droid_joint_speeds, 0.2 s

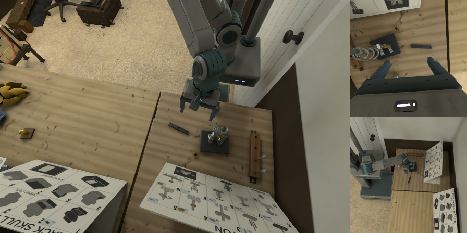R joints 75 42 89 122 125 -59 47, 483 -67 972, 17 -3 -98, -12 -99 1, 103. Torso joints 476. Base. Camera 760 -78 1526, -40 -11 -91, -21 98 -2

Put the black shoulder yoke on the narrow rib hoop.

[0.00, 0.06, -0.56, 0.26, -0.82, 0.69, 0.61, 0.03, -0.003, 0.000, 0.000, 0.00]
